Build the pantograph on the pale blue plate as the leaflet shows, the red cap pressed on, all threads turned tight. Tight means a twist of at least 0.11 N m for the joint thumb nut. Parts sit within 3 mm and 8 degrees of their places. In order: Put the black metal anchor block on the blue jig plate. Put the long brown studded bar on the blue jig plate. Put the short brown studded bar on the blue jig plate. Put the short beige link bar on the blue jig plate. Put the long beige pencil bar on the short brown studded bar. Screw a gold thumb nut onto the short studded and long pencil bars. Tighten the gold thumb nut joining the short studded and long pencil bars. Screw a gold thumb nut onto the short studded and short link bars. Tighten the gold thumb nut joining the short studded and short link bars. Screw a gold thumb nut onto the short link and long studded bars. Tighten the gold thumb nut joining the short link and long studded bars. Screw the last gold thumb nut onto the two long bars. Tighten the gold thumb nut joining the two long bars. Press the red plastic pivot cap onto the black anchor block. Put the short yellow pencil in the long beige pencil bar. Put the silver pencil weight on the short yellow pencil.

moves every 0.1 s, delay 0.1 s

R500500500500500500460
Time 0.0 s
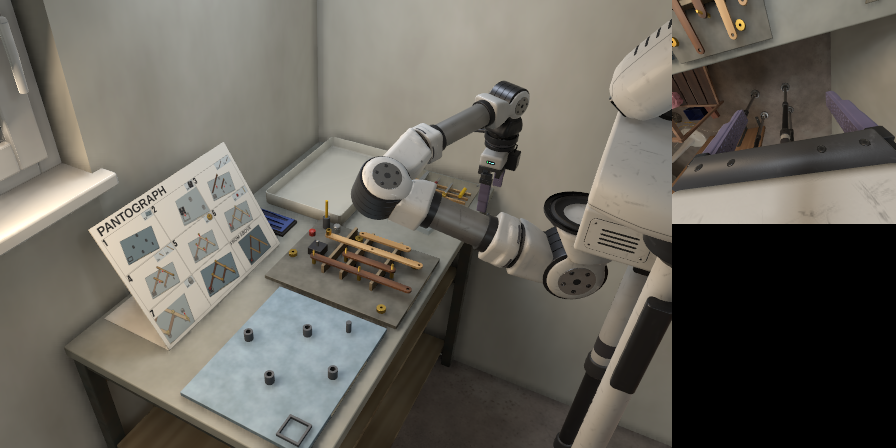C536 R587675522501600500549499587110e519633464

R492501501500497500460
R479502503500492500460
R464504505500486500500
R453506507500481500460
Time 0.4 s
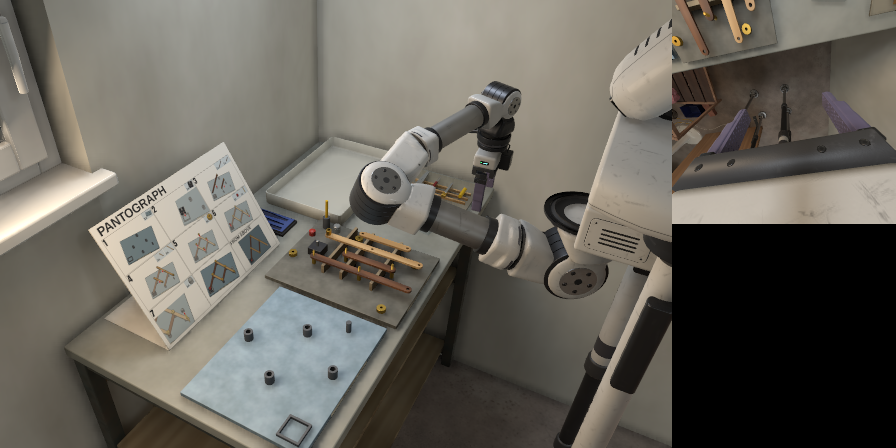C536 R579676524501600500539499592086e518635458

R447508508500478500466
R445509508500476501500
R445510508500476501500
R446510508500476501500
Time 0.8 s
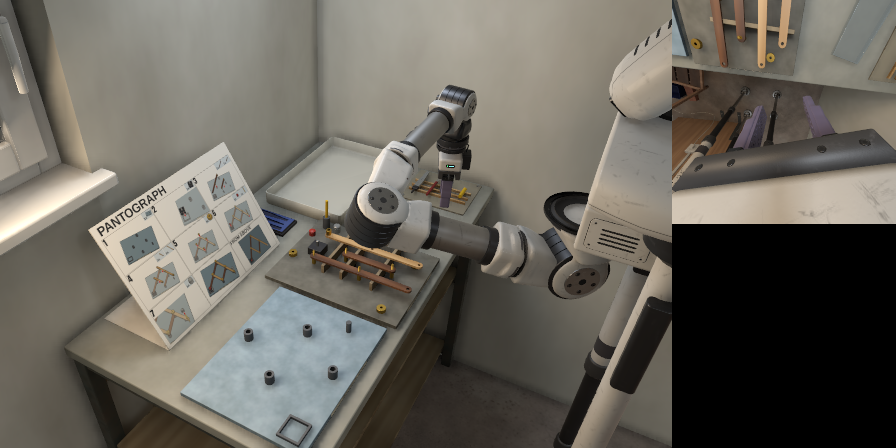C536 R557680527501600500507500600052e516638447

R446511508500476501500
R446513509500477501500
R446514509500477501500
R447515508501476501500
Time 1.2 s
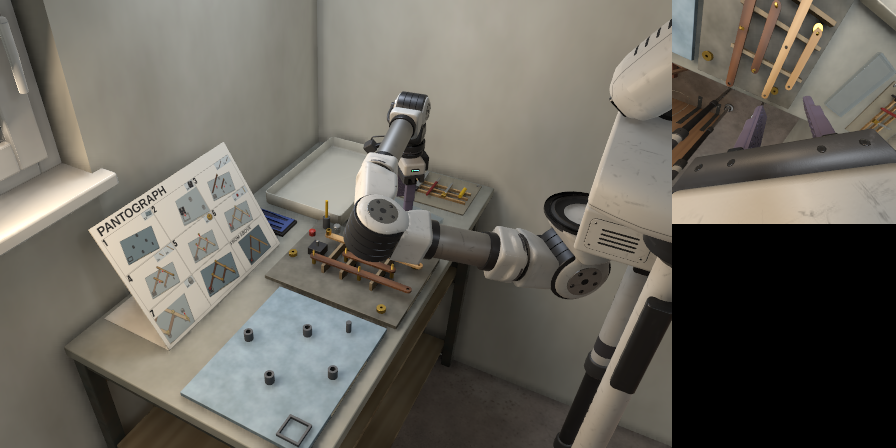C536 R534685530501600500473500596052e516640443

R447516508501476501500
R448518508500477500500
R449520509500477500500
R450522509500476501500
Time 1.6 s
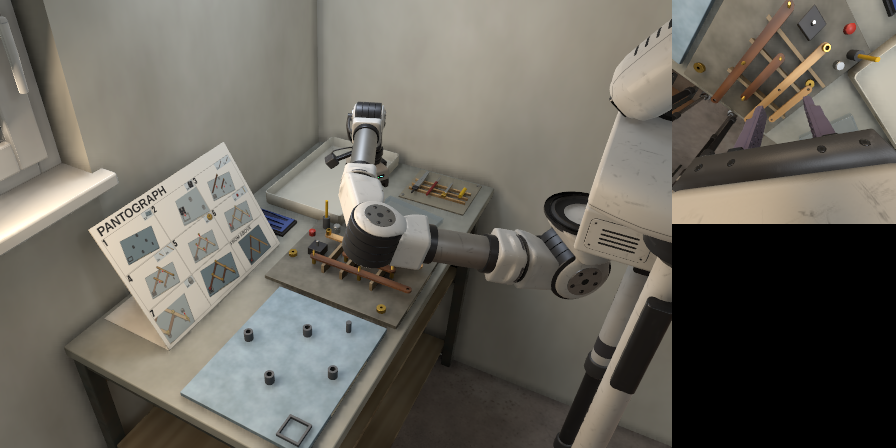C536 R515691533501600500446501584052e515643442

R452525508500477501500
R456528508500478501500
R464530507501480501500
R474530506501483501500
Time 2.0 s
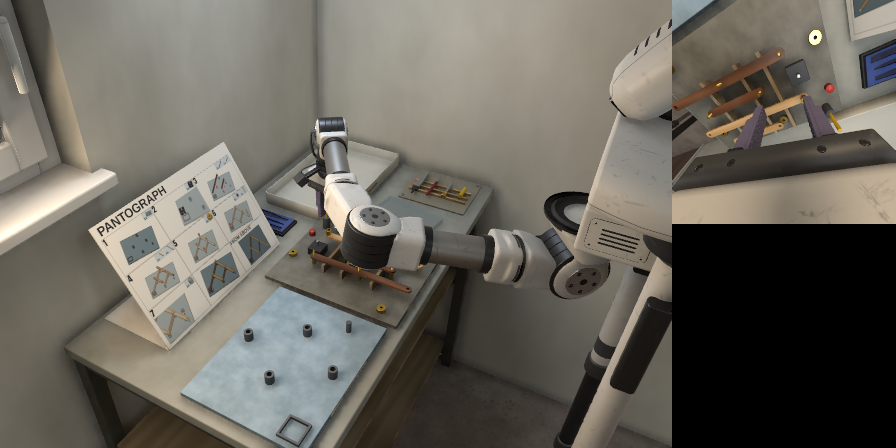C536 R495702536501600499422501562052e514647447

R484526504501488501500
R493522502500493501500
R498515501500497501500
R500508501
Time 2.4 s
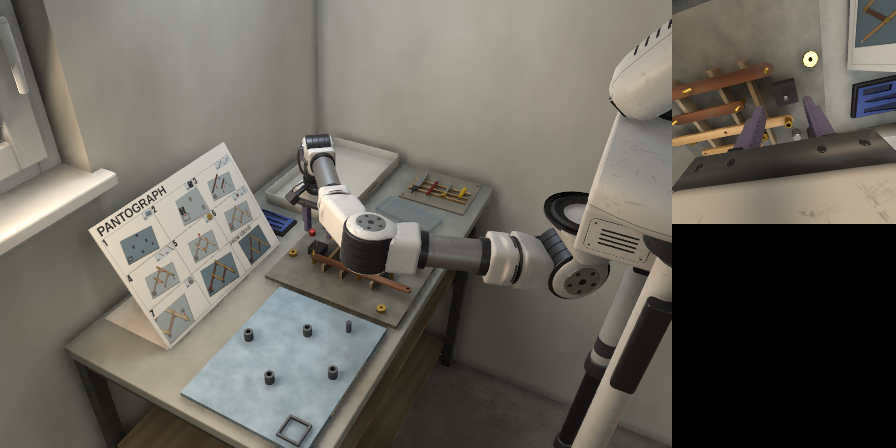C536 R489713537500600500413500549052e514653449

hold
hold
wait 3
R499505500
R497511500501500499500
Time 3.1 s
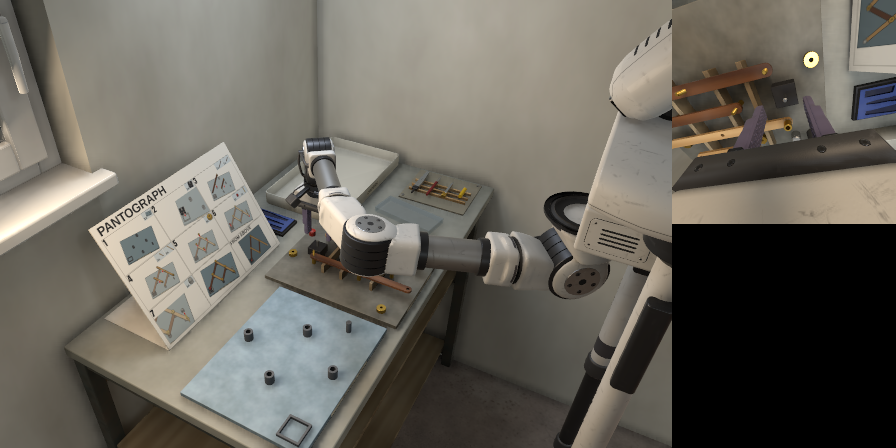C536 R489714537500600500413500549052e514653449

R498517500
R499520499
R500520499
R499517500
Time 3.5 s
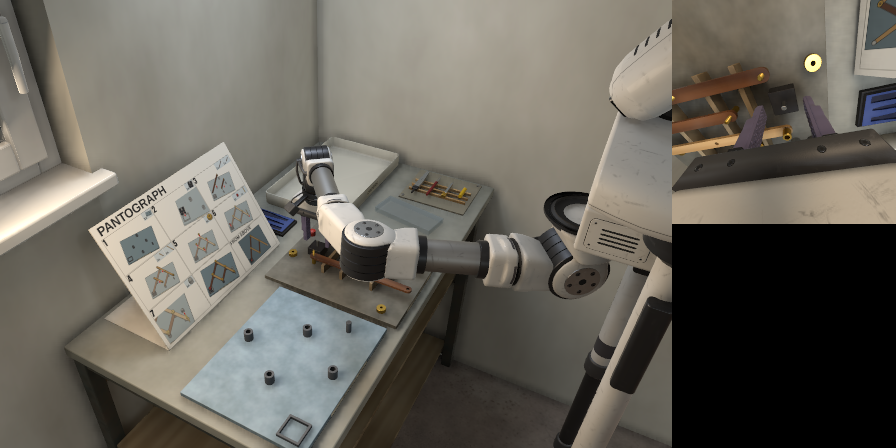C536 R489720537501600501413500549052e513657449

R500511500
R500505500
R500501500
hold
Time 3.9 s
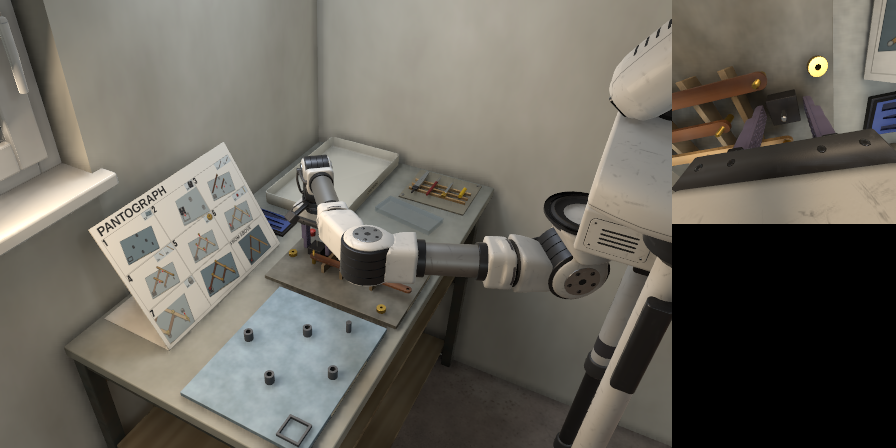C536 R489725537501600501413500549052e513659449

R500500500500500500475
hold
hold
hold
hold
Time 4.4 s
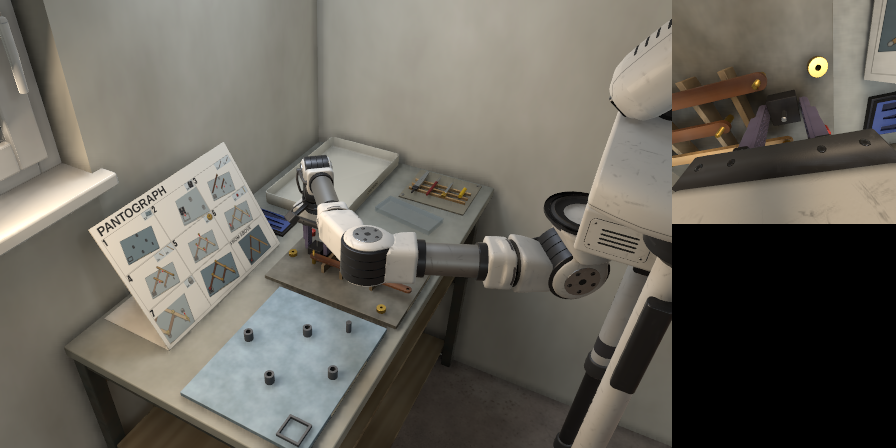C536 R489725537501600501413500549038e513659449

hold
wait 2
R500486499500498500500
R500471496500495500500
R499456488500490500500
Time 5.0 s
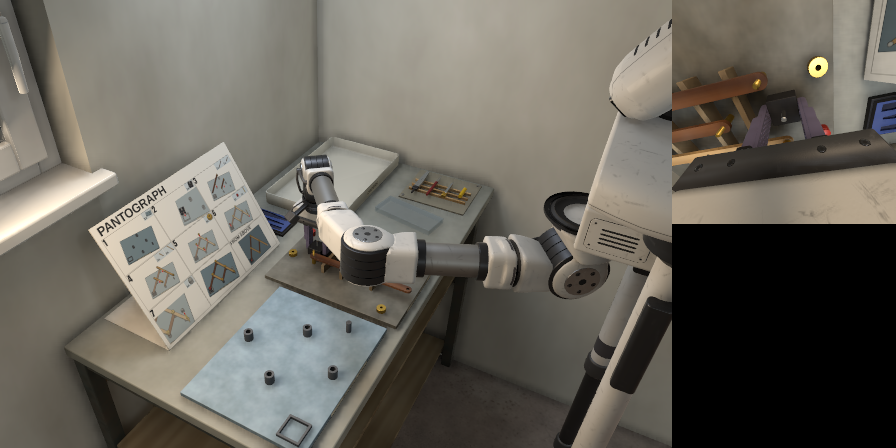C536 R488722537500600501412500547038e513656448

R499451477500486500500
R498453466500483500500
R498460459500483500500
R497467453499483500500
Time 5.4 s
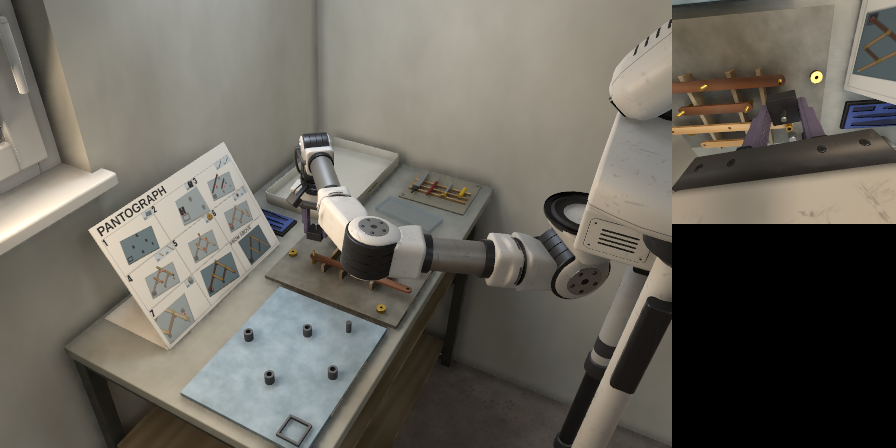C536 R488703526500600501404500528038e515646436

R497473449499483499500e510489457
R497478446500483499500e513491454
R497482444500484500500e516492453
R497485443499484500500
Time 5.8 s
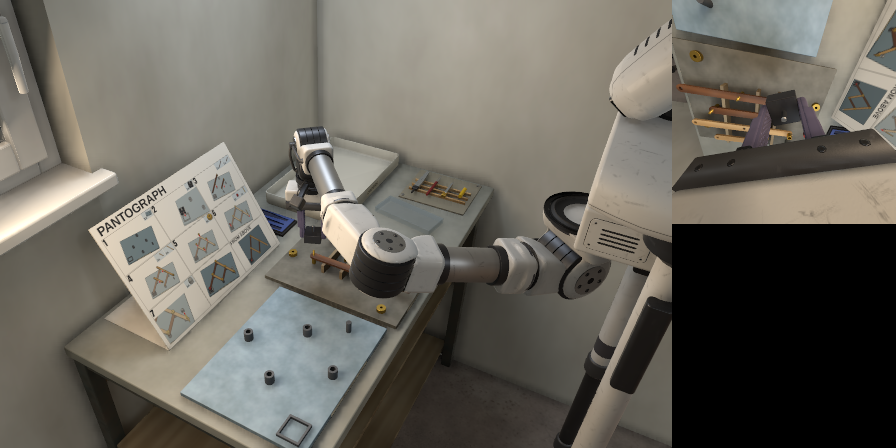C536 R487693508500600501400500507038e519643422

R497488443499483499500
R497492442500483499500
R497495442500483500500
R497497442500484500500
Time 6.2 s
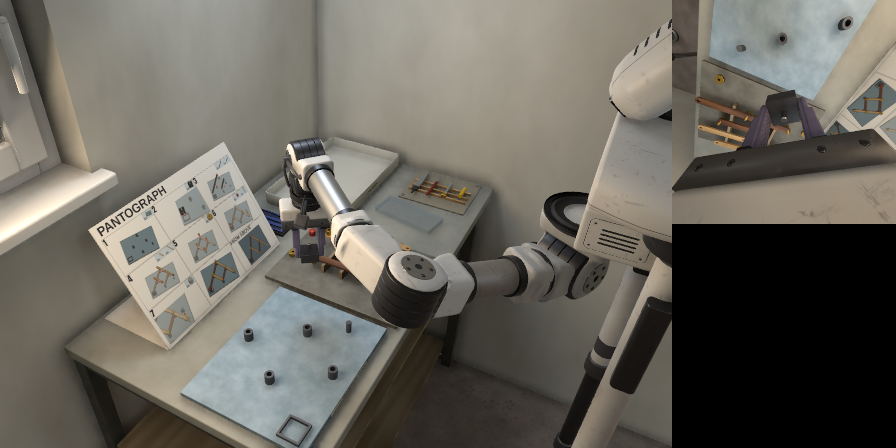C536 R485688481500600501402500480038e530640399

R497499442499484500500
R497502442500483499500
R497505443500483499500
R497508443500484500500
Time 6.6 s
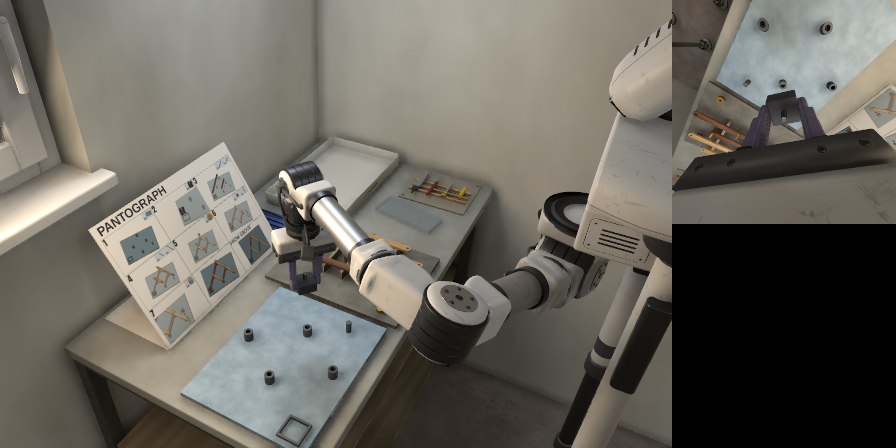C536 R484688456500600501410501457038e542641384

R497510443499484500500
R497513444499483500500
R497517446500483500500
R497522448500484500500
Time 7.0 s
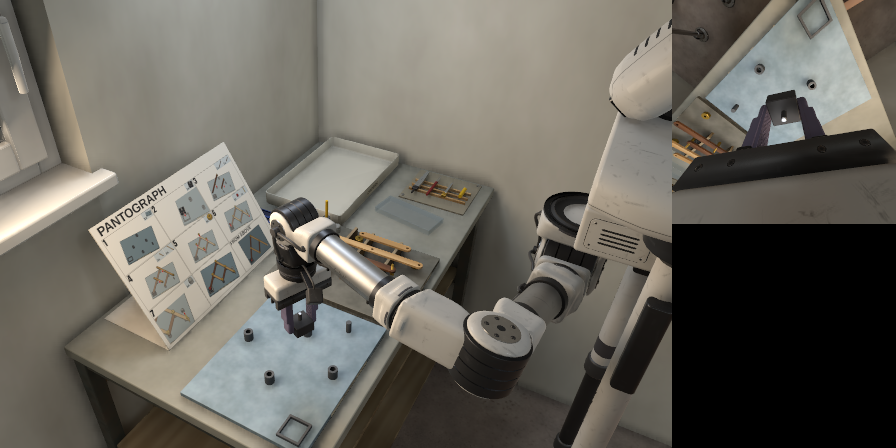C536 R483693433500600501422501437038e554644374

R497527450500484500500
R498533456500484500500
R498537463500484500500
R499537474499486500500
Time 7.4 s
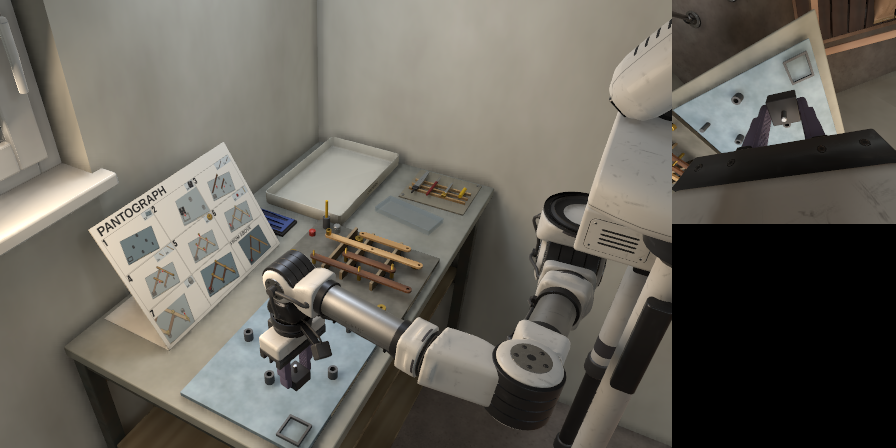C536 R482704415500600502437501423038e560648369

R499534485499489500500
R500528493500493500500
R500520497500496500500
R500512499
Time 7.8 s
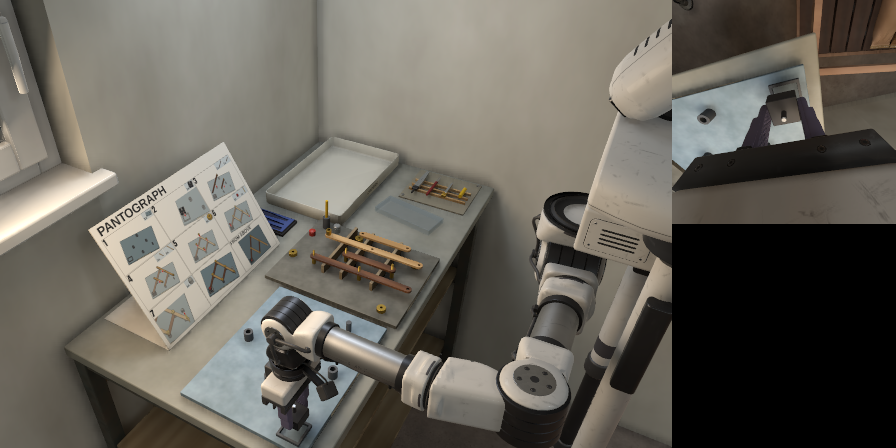C536 R481718407501600501450501413038e563655367

R500505500
hold
hold
hold
hold
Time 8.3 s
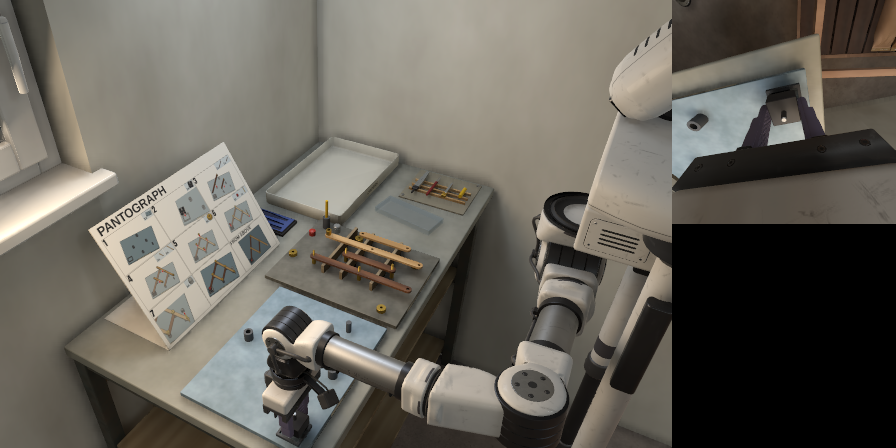C536 R481722407500600501452501412038e563657367

hold
R499500500501500498500
R499501499502500496500
R499503499502501495500
R500503499501500496500
R499502500
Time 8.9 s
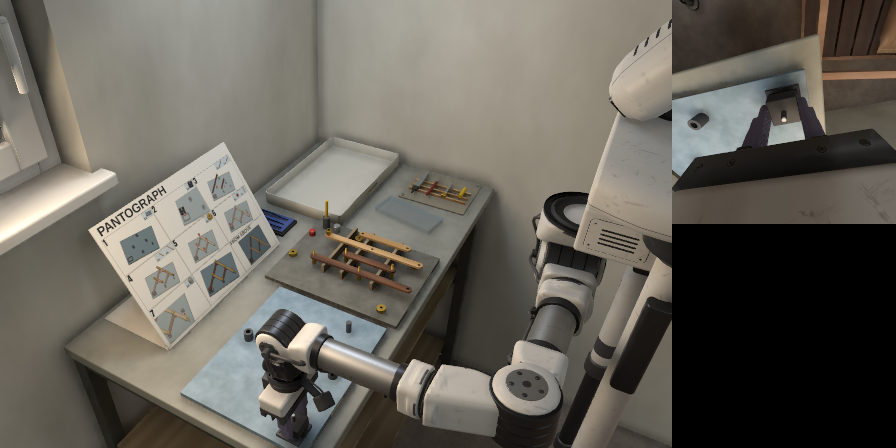C536 R481723406505600503451505413038e561657368

R498500500500500499500
R498500500
R498501499500500501500
R499502499499500504500
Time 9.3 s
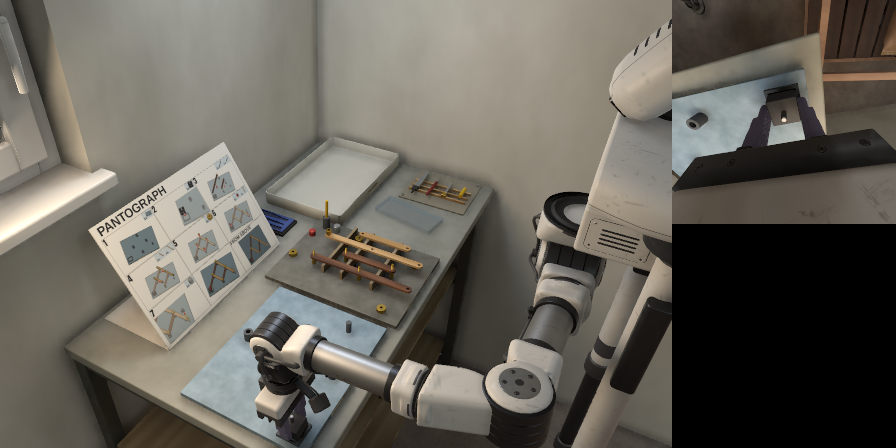C536 R480723406508600503451506413038e559658369

R500503500498500506500
R501503501498500506500
R501503501499500504500
hold
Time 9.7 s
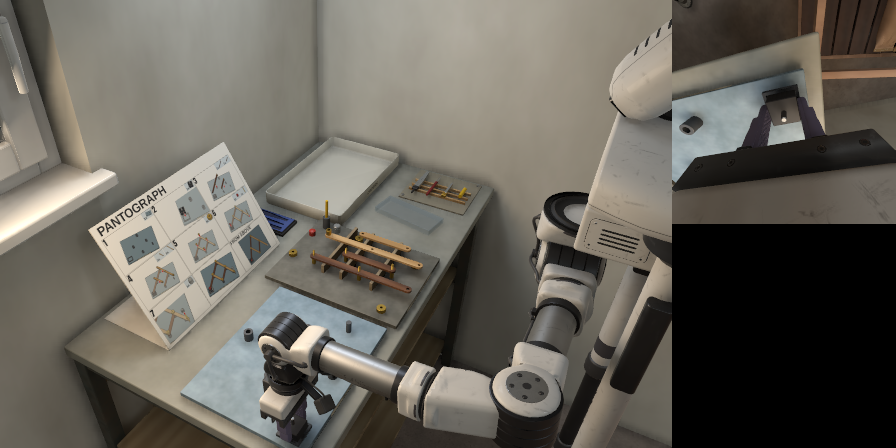C536 R480725406501600501451501413038e562658367

hold
hold
R500501500500500500510
R500501500500500500508
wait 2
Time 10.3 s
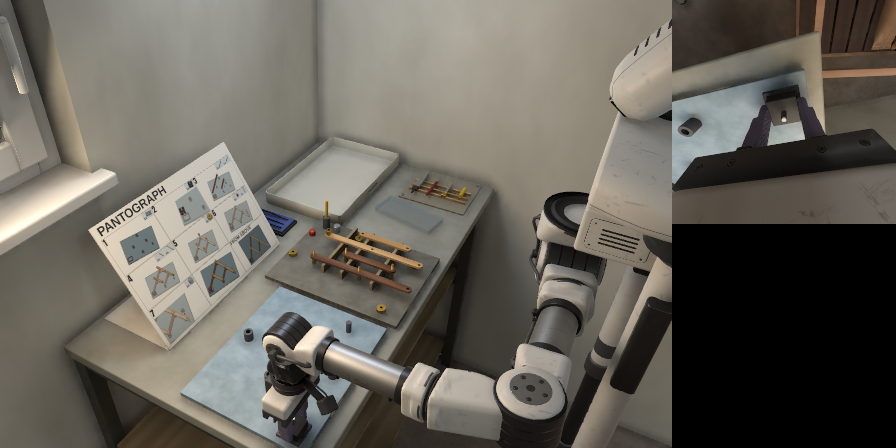C536 R481725406499600501451500413038e562658367

hold
hold
R500492501
R501479503e501492500
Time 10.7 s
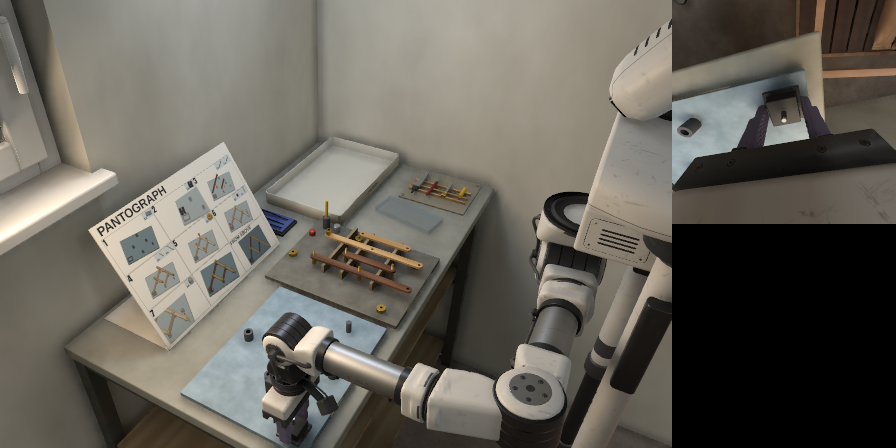C536 R481725406499600501451500413046e562658367

R502469512e499489501
R505465528e494485504
R507468542500500500486e488482508
R509476549
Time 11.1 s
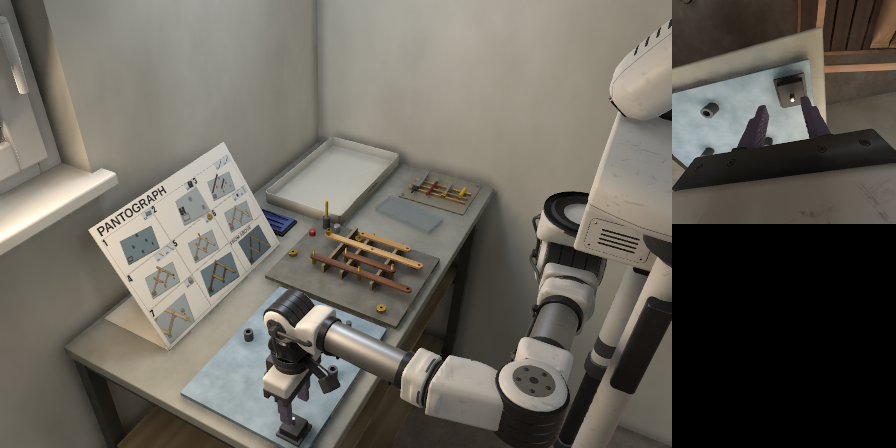C536 R482712414499600501451500413046e560652369

R509481553
R510485555
R510489556
R510492557
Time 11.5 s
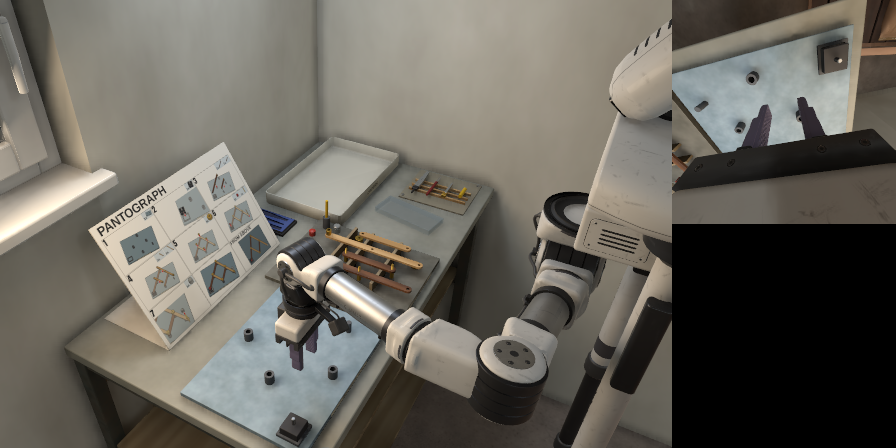C536 R485705434499600501451500413032e554648373

R510494556
R510495556
R510497557
R510499557
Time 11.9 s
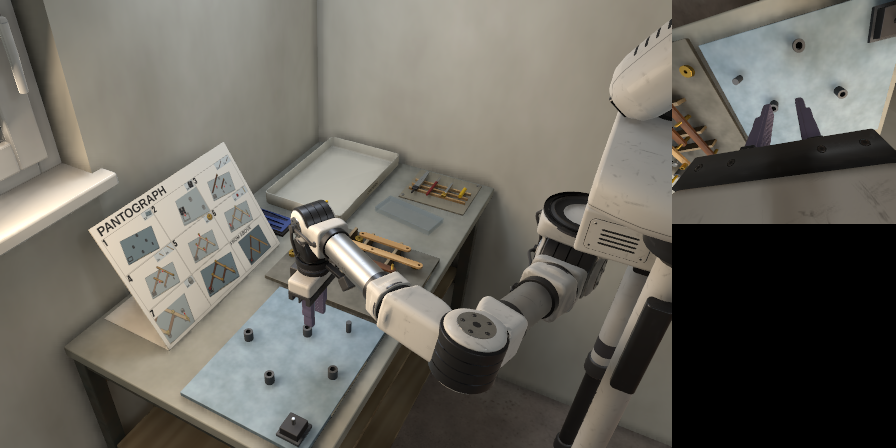C536 R490702460500600501451500413032e539644386

R510500557
R510501557
R510503557e473501541
R510506556e474505544
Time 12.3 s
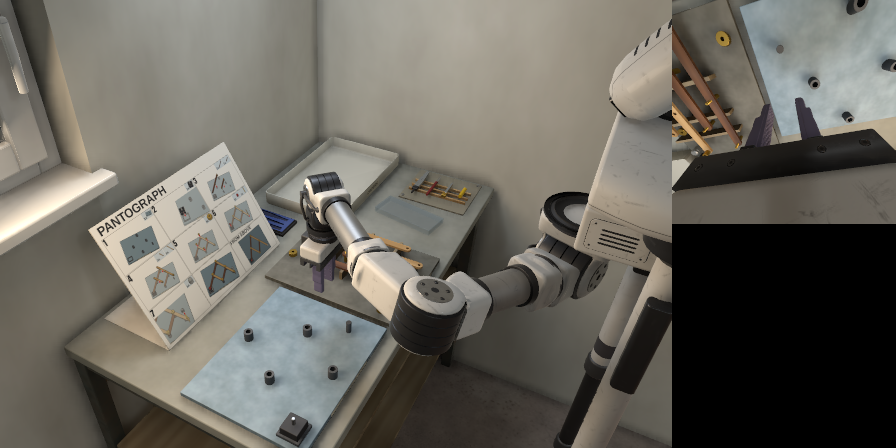C536 R495702484500600501451501413032e527643402

R509508555
R509511553
R508514548
R507517540
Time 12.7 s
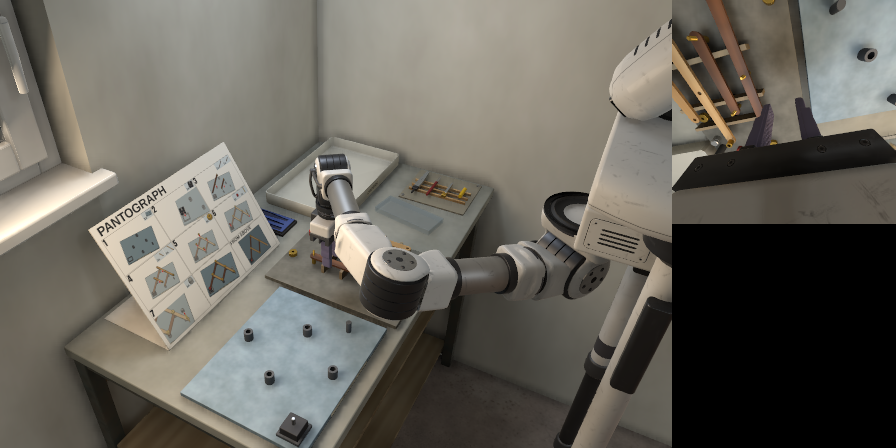C536 R498706504500600501451501413032e520644416

R505518527
R502518514
R501514505
R500509502
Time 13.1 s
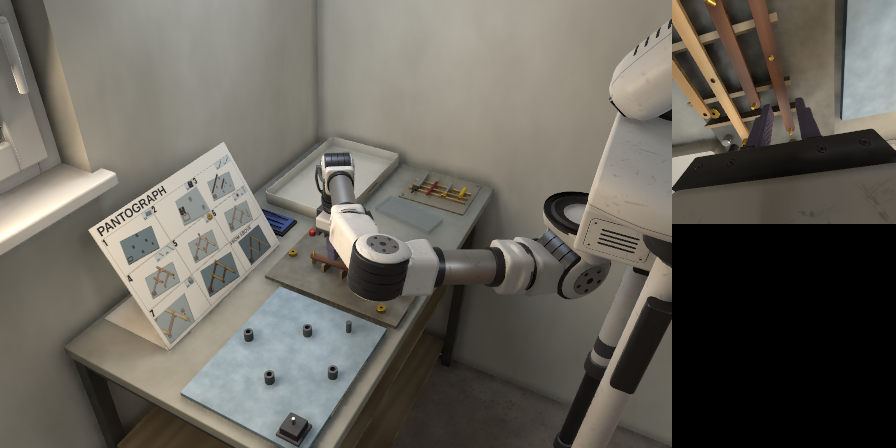C536 R500713517500600501452501413032e517648427

hold
R500501500
hold
hold
hold
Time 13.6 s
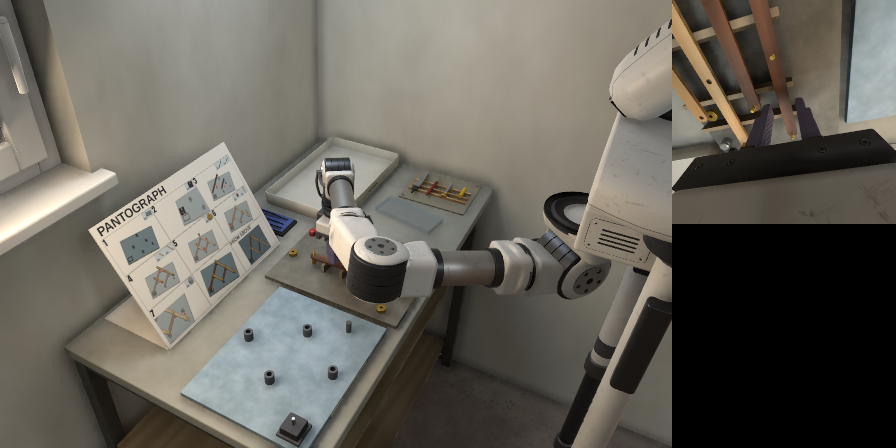C536 R500715517500600501451501413032e516649428

hold
R500505500
R500510500
R501514500
R501515500
R500510500
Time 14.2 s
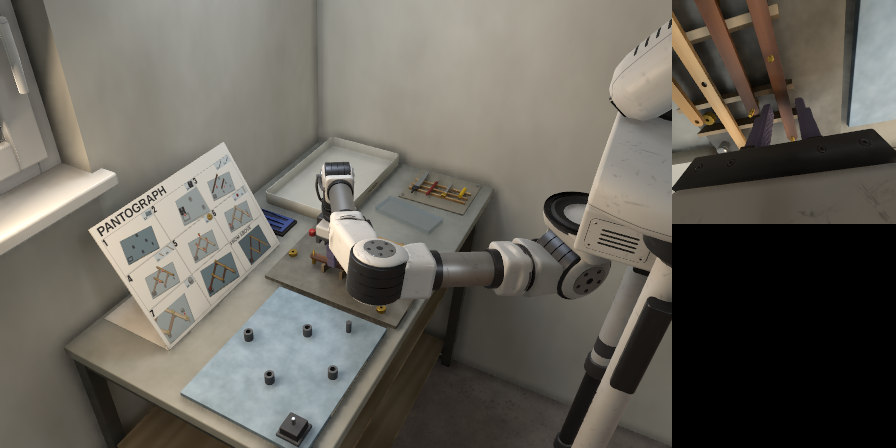C536 R500719517500600501451501413032e516651428

R500505500
hold
hold
R500500500499500499477
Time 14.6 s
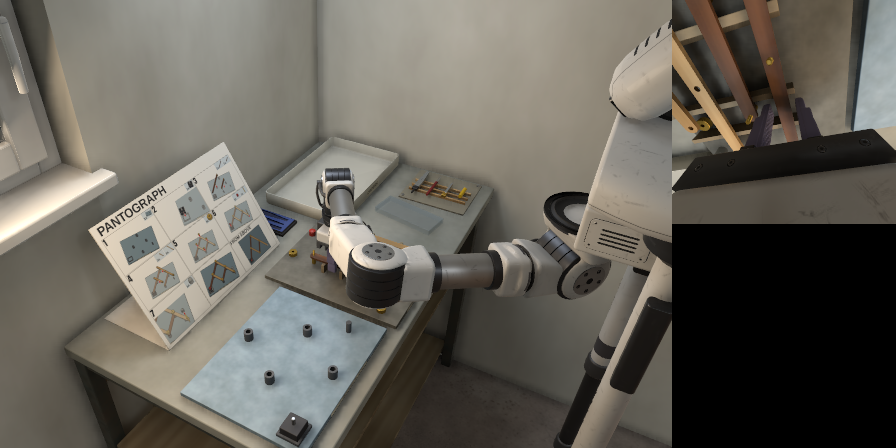C536 R500722517500600501451501413032e516652428

hold
R500500500500500500500
hold
hold
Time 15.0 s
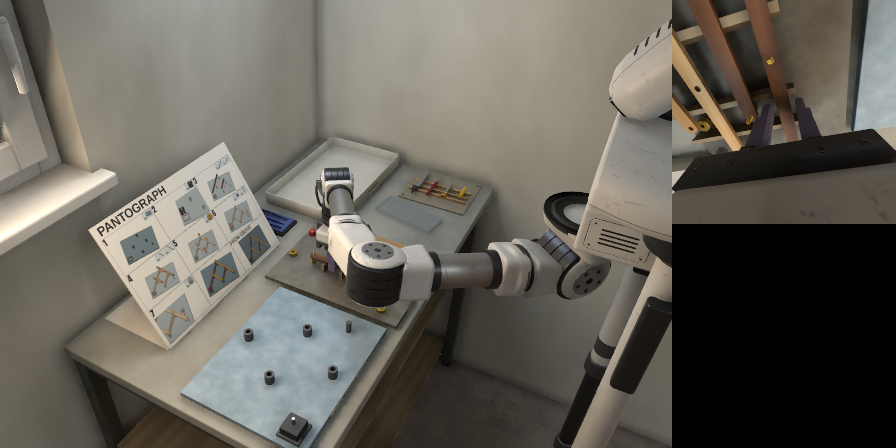C536 R500722517500600500451501413019e516652428

hold
hold
hold
R500489500
R498478498
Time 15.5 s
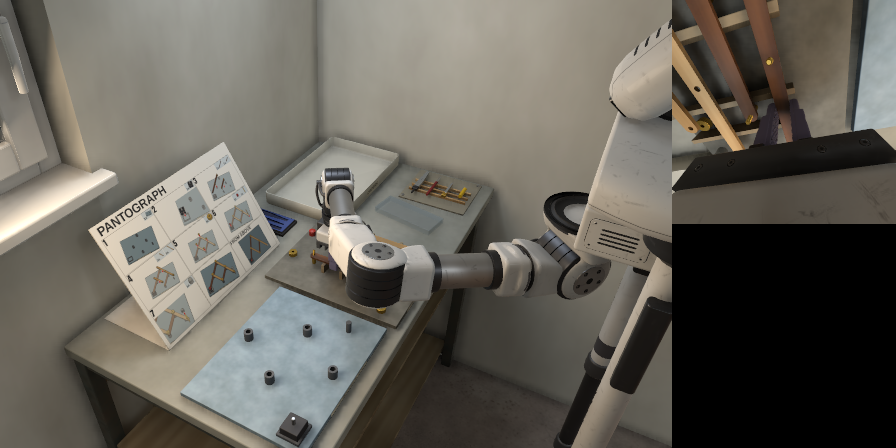C536 R500720517500600501451501413017e516651428

R493472488500503500500
R486474476500507500500
R479481464500510500500
R476487458500511500500
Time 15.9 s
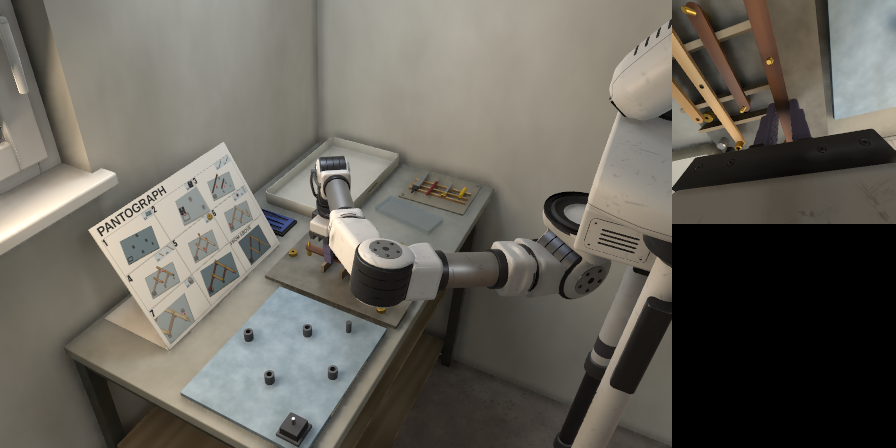C536 R495710508500600501444501417017e519646420

R474492455499511500500
R474494455499511500500
R473496455500511500500e512505472
R473498455500511500500
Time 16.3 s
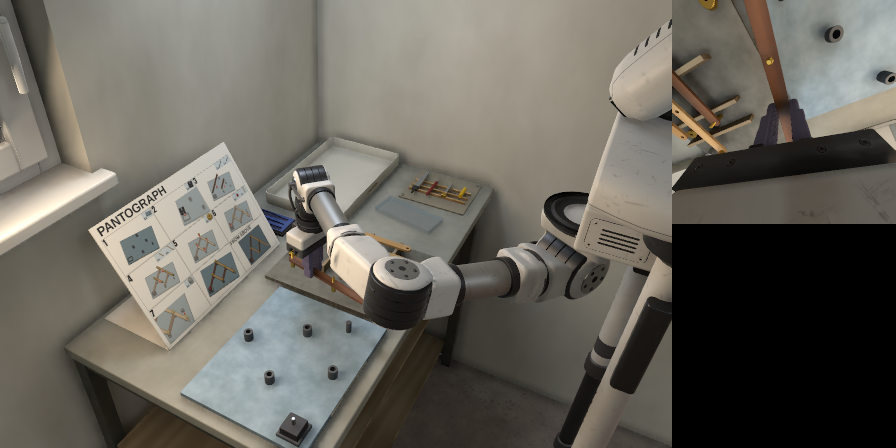C536 R486707492500600501433500426017e523646410

R473499454500511500500
R474500454500512500500
R474501454500512500500
R474503455499511500500
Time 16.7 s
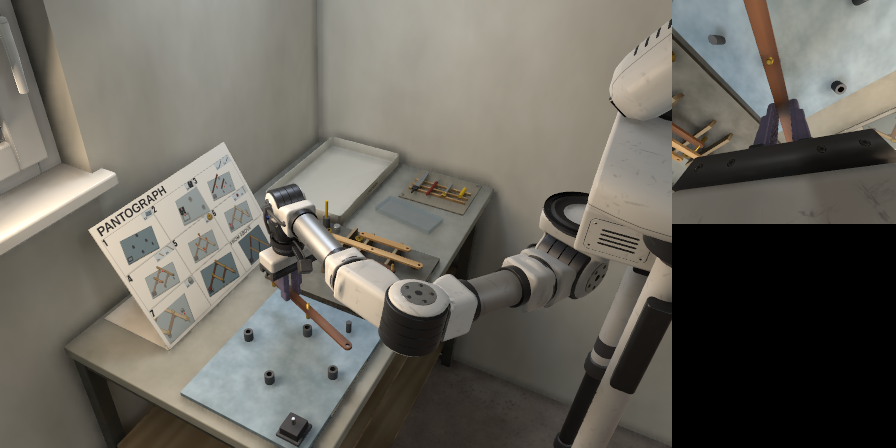C536 R474707473500600501421501438017e528648400

R474505457499511500500
R476507460500510500500
R480509465500509500500
R484510473500507500500
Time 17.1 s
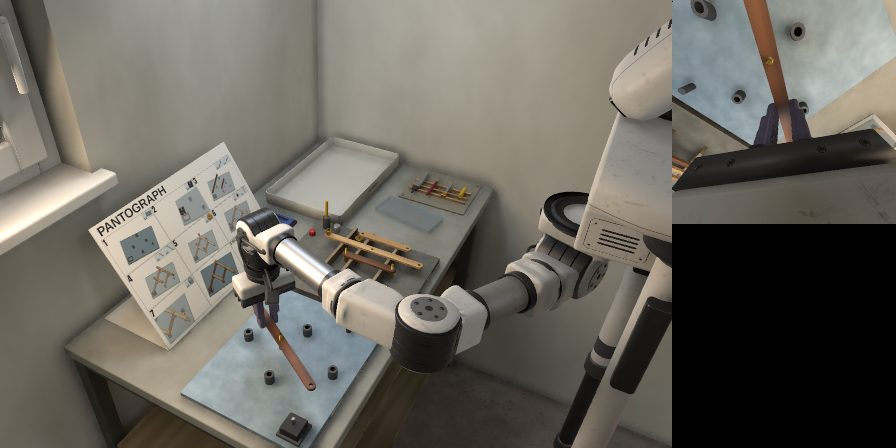C536 R463710453500600501412501452017e532651393

R490512483500505500500
R495513491
R498510497
R500505500
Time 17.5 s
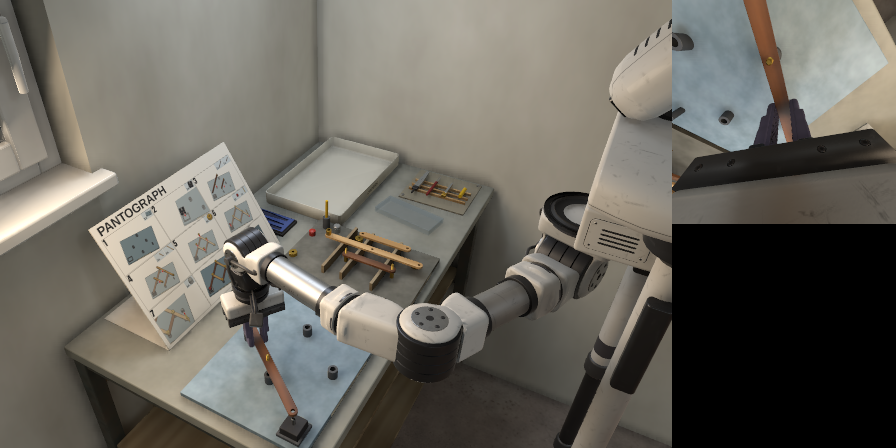C536 R460715448500600501410501456017e532654392

hold
R500500500
hold
hold
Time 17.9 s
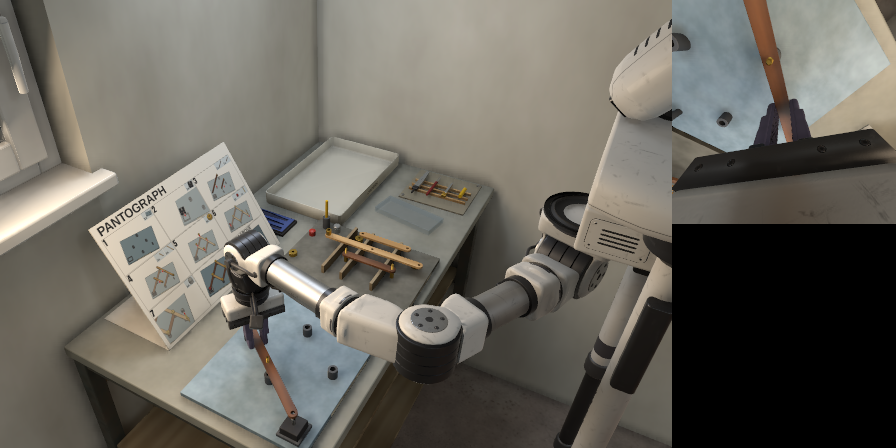C536 R460715448500600501410501456017e532654392

hold
R501502499
R501503499499500501500
R500504499
R500503500
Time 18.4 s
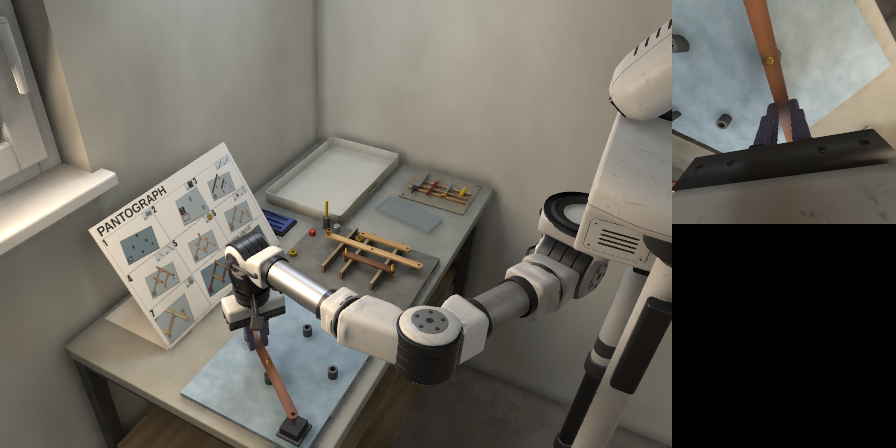C536 R460716448499600500410499456017e532654392

R500503500
R500503500
R500506500
R500510500
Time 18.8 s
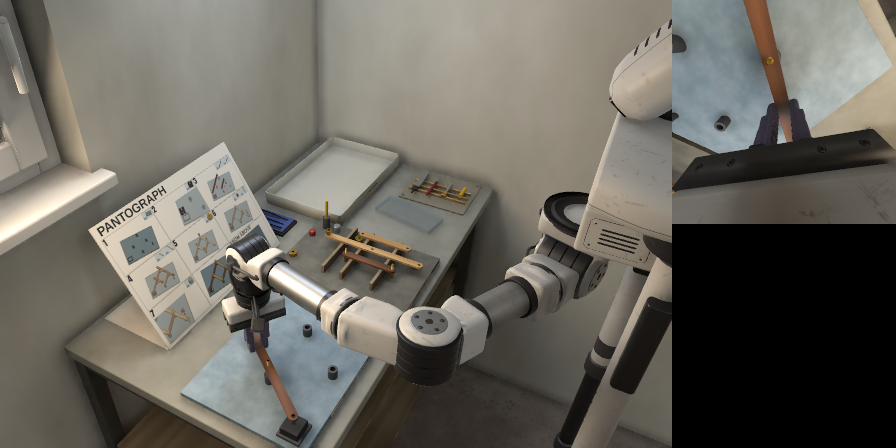C536 R460718448499600500410499456017e532655392

R500511500
R500511500
R500507499
hold
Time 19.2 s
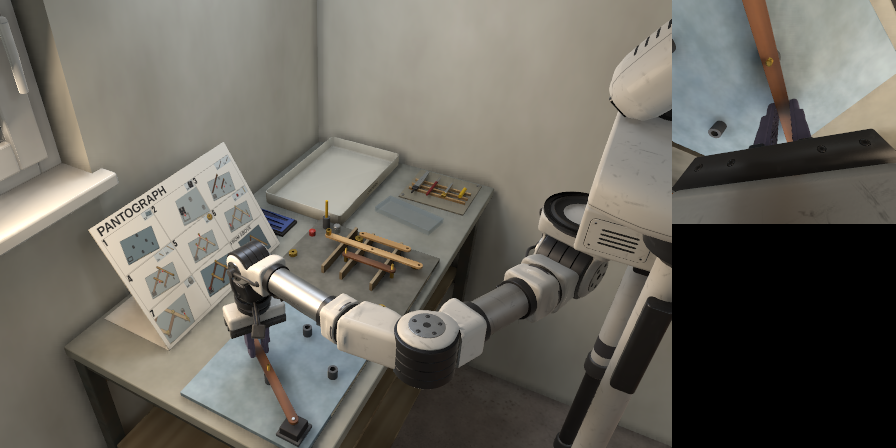C536 R460722448499600500410499456017e532657392

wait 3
R500501500500500500510
R500501500500500500509
hold
hold
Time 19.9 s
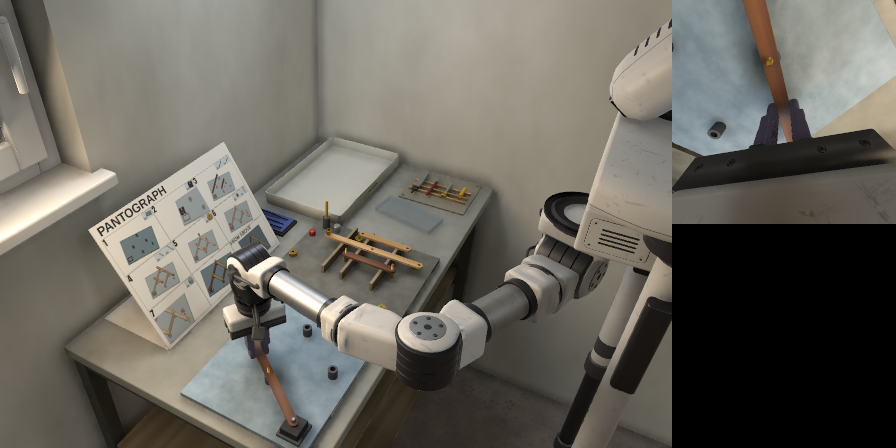C536 R460722448499600501410500456027e532657392

hold
R500499500
R501493501500499500500
R503481504500498500500
R511474514500496500500
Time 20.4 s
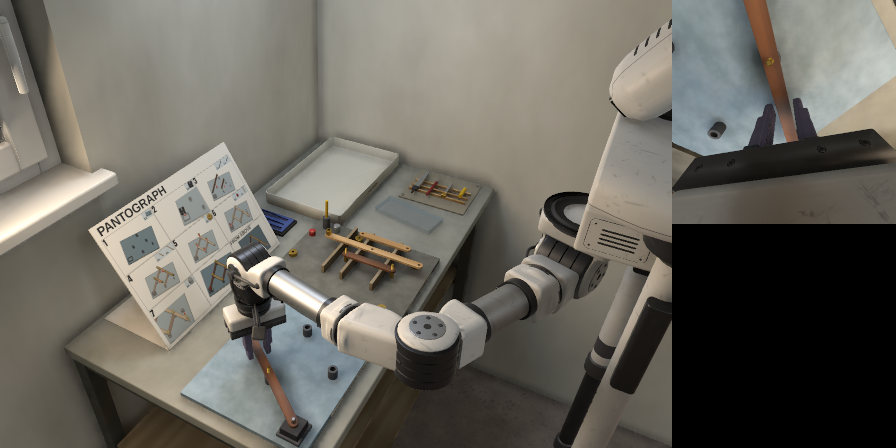C536 R461721448499600501410500456026e532657392

R522474528500493499500
R530480539500490499506
R534486543500489500500e495492508
R535490544500489500500e494496509
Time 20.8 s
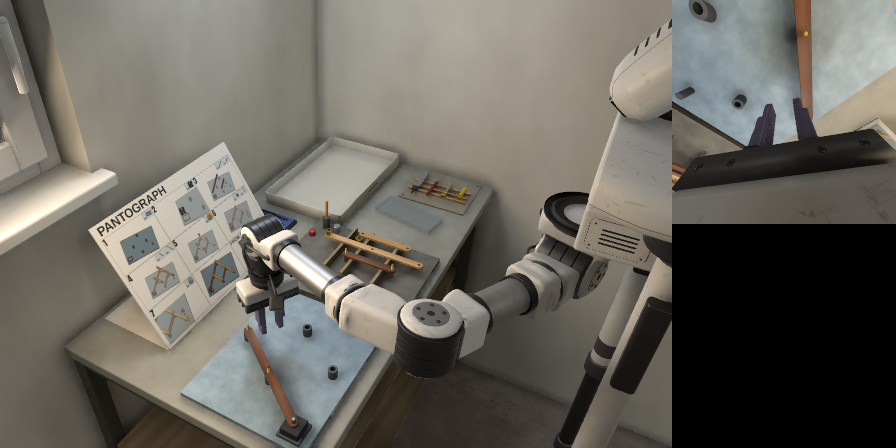C536 R468711459500600501415500447026e532651393

R535493544500490500500e492493513
R535495545500490499500e490494516
R535496545500490499500
R535497545500489500500
